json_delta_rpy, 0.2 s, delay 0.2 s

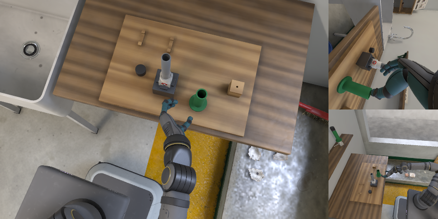R 448 -161 155, 73 -27 -62, 41 91 8, 47, tips 12 9 105, 20 69 106, 6 69 105. Base. Camera 259 -181 961, 22 8 -97, 35 -94 0

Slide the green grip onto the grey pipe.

{"arm": {"position": {"x": 3.8, "y": -1.7, "z": -2.6}, "rotation": {"roll": -0.4, "pitch": 0.0, "yaw": 0.0}}}
